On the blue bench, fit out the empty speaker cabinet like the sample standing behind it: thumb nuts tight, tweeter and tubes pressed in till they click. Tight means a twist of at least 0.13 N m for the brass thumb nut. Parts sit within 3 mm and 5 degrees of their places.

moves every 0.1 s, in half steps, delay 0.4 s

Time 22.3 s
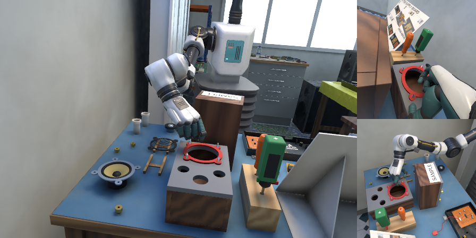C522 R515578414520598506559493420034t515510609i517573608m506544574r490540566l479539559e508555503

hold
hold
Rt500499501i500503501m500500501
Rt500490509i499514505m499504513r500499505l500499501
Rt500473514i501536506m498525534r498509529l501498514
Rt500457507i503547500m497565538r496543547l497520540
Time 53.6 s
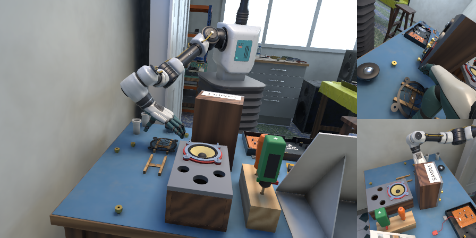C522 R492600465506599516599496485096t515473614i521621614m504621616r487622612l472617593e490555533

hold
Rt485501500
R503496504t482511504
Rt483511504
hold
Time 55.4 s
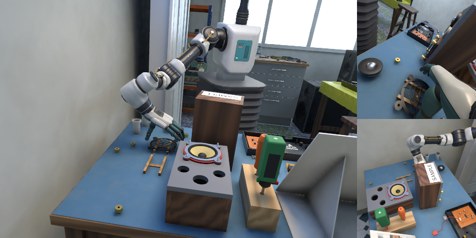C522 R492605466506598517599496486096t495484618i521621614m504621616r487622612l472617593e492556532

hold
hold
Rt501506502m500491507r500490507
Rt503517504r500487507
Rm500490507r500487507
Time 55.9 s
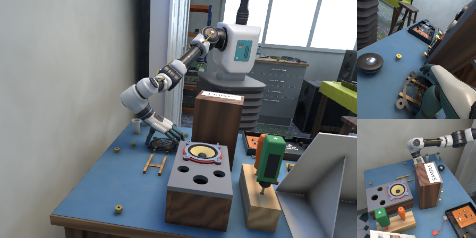C522 R492609466506598517599496486096t495484618i521621614m504621616r487622612l472617593e493557531

Rt501510502m500490504r500489504
Rt497503500r501487504
Rm500488503r501484505
Rt497505500m500485503r501487504
Rt500509501m500485502r500491502
Rt501512502r500495501
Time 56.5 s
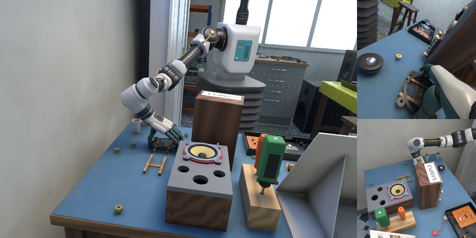C522 R492609466506598517599497486096t498495621i521621614m504610624r487610619l472617593e493557531

Rt502512503m499490500r500497501
Rm499492500
hold
Rm500502500
R503490504m500503499
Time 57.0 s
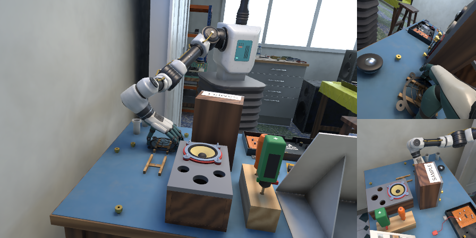C522 R492609465506598517599496487096t496490619i521621614m504603626r487604622l472617593e493557531

R503480504m500504499
R503462504t499509502r500494501
R500440502t499507501m499499500
R501440504m499495501r501492502
R503460504
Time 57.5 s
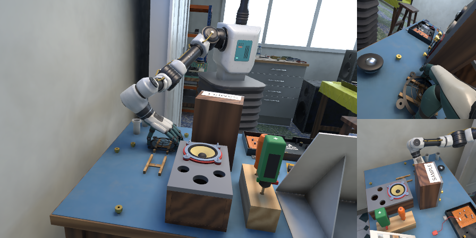C522 R492608466506598517599496486096t497492620i521621614m504607625r487606622l472617593e493557531

hold
hold
Rm501498501
R500492500498502500500m501497501
R494472489494506499500m502496501
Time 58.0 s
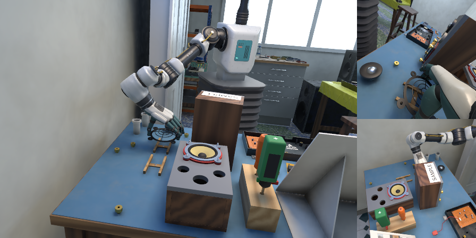C522 R492599466506598517599497486096t497492620i521621614m504606625r487606622l472617593e489555533

R485448474488512500500m501495501
R478424459484516501500m500495500
R474410450482520501500m499495500
R471402445480522502500
R471402445478524504500
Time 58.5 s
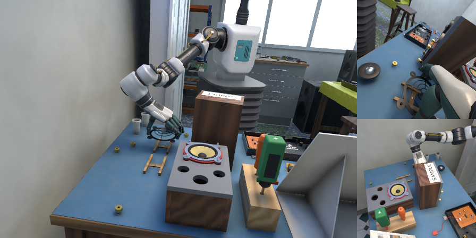C522 R491596464506599515599496484096t497492620i521621614m505606626r487606622l472617593e489554533

R474412452480522504500
R480428461484518503500
R490456478
R498480492496504501500
hold
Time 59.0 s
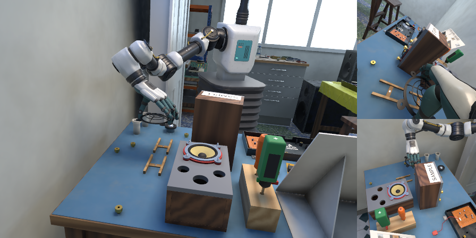C522 R485576450506600498595494468096t497491619i521621614m505604625r487605622l472617593e487545528

hold
hold
hold
hold
hold
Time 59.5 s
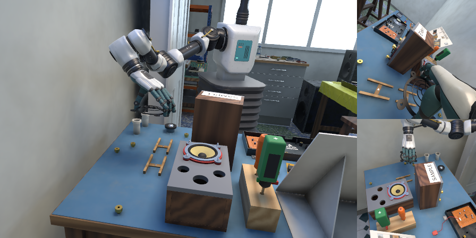C522 R482569446505600492592493463096t497491619i521621614m505604625r487605622l472617593e488541526

hold
B502498505
B510491519
B520483538
B528477552
B530475557
B527478551
R505492507 B519484536
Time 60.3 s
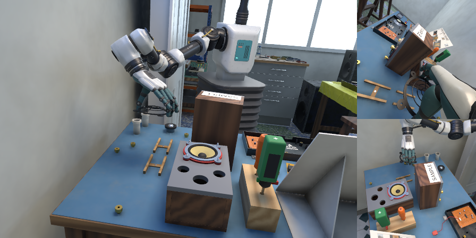C522 R486568441505600492594493466096t497491619i521621614m505604625r487605622l472617593e488541522

B508493516
hold
R499488516498500500500
hold
hold
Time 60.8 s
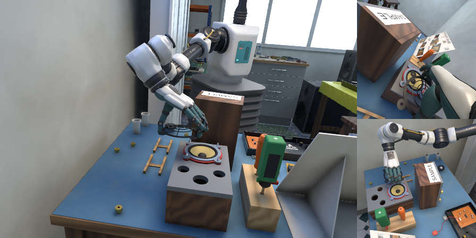C522 R507570409506600495598493482096t497491619i521621614m505604625r487605622l472617593e496541492

hold
hold
hold
hold
hold
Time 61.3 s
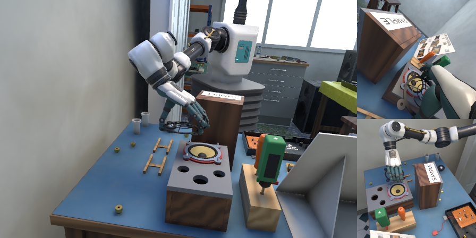C522 R507569412506600494598493482096t497491619i521621614m505604625r487605622l472617593e496541491

hold
R542504494498496500500
R579514487496492501500
R595530484496490501500
R573538488496492501500
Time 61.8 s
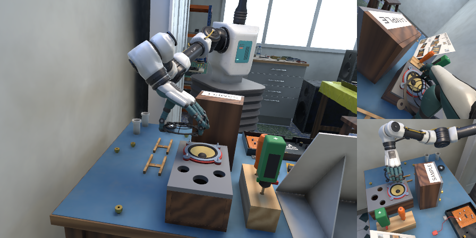C522 R507569412506600494598493482096t497491619i521621614m505604625r487605622l472617593e496541491

R544530494
hold
R501498504
hold
R501496504
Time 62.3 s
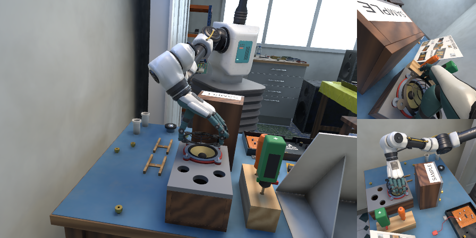C522 R522575408506599492599493488096t497491619i521621614m505604625r487605622l472617593e504546489

hold
R503498504
R503504504496500501500
R503510506494502501500
R503508504494502501500
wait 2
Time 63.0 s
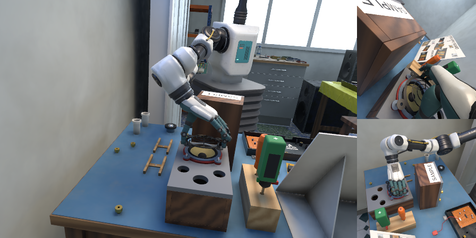C522 R523576408506599492599493488096t497491619i521621614m505604625r487605622l472617593e506547489

hold
R501496504
hold
hold
hold
R501498504
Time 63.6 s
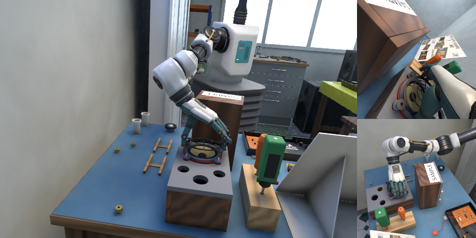C522 R523579408505599489599493487096t497491619i521621614m505604625r487605622l472617593e504549490

R499502504
R499506504
R501506504
hold
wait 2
R501496504492500502500
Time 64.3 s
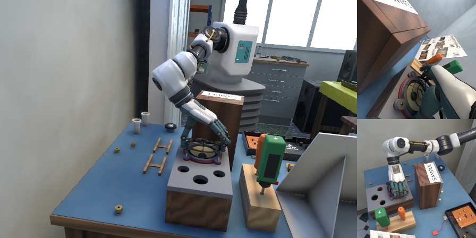C522 R523580408505599489599493487096t497491619i521621614m505604625r487605622l472617593e504550491

R501498506484500503500
hold
hold
hold
hold
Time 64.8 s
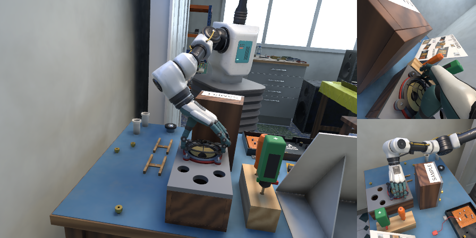C522 R523580408505599486599493487096t497491620i521621614m505604625r487605622l472617593e504550491

hold
Rt496489496m500515497r498515495
Rt496490496m500521494r498520492
Rt496492496m501521493r497520491
Rt501494497m500510497r499508496
Rt504498501m500499502r500497501
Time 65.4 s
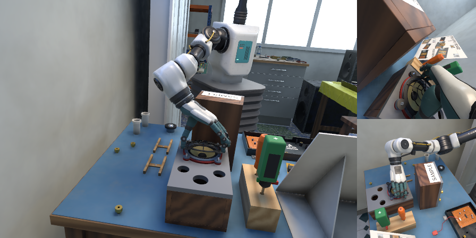C522 R523581408504598482599493487096t497491620i521621614m505604625r487605622l472617593e501552494

Rt505502503m499495503r501494503
Rt504504504m499495503r501494503
Rm499497501
Rt502503502
Rm500499500
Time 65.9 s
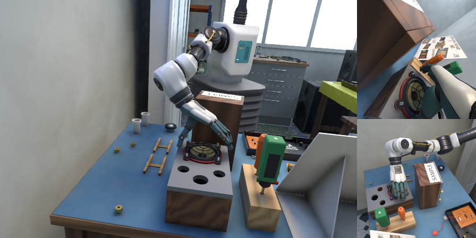C522 R523581408504598482599493487096t494480616i521621614m505626620r485624614l472617593e501552494

hold
hold
R501472504502504500500
R503446504504508501500
R502428502506510501500
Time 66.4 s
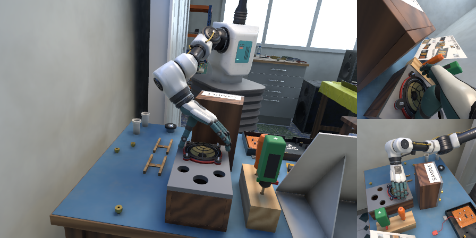C522 R523581408504598482599493487096t499485620i521621614m504620623r486618617l472617593e501552494

R502434502509510502500
R500456502
R501478504
hold
hold
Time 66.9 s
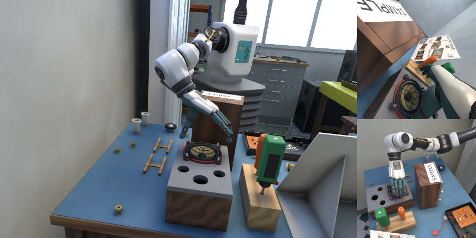C522 R523572408503599485598494483096t499486620i521621614m504620623r486618617l472617593e501550492

hold
Rm500499501
Rt504500501i498496504m500479503r500491503l500500501
Rt509501502i496491507m500444492r501457502l500483511
Rt513502503i495486509m502430467r502429479l504444511
Rt512502502i496487506m502448454r503434452l507425484
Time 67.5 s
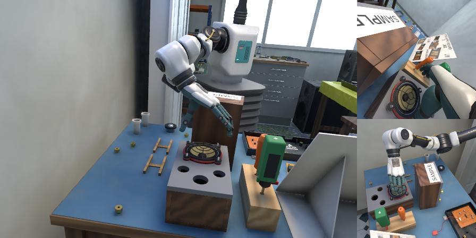C522 R523568408502599487598495481096t499485620i521621614m504620623r486618617l472617593e502548491

Rm503476460r505464448l506442458
Ri499497501m501494480r503492471l507473458
Rm500499492r500500489l501498477
Rm500500497r500500496l501500494
Rl501500497
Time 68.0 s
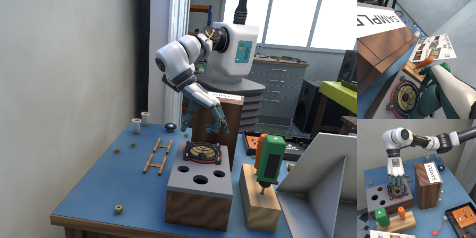C522 R523568408502599487598495481077t512487622i516609623m505549596r488547599l472565605e502548491

hold
hold
R494494499504510499500t500506502i500494502
R486494492508520498500t500518502i500482502
R477494488511530496500
